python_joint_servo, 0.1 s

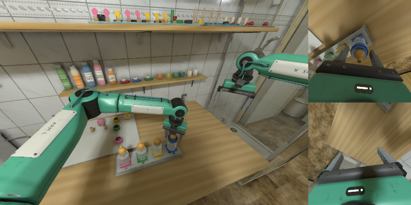R joints 131 54 -122 96 -67 90 -116, 581 -364 1168, 0 0 -100, 47 88 0, 110. L joints 94 6 -97 93 93 -83 -116, 515 -94 983, 0 0 -100, -38 -93 0, 66. Torso joints 652. Base. Camera 145 0 1462, 83 2 -55, 3 -100 0
right.servo_j([2.290, 0.941, -2.132, 1.680, -1.170, 1.576, -2.030])
right.gripper.move(0.110)
left.servo_j([1.640, 0.107, -1.695, 1.628, 1.629, -1.452, -2.017])
left.gripper.move(0.066)
torso.move(0.652)
base.move(0.000, 0.000, 0.000)

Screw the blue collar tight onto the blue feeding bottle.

right.servo_j([2.289, 0.942, -2.132, 1.681, -1.171, 1.575, -2.029])
left.servo_j([1.648, 0.106, -1.708, 1.629, 1.635, -1.442, -1.598])
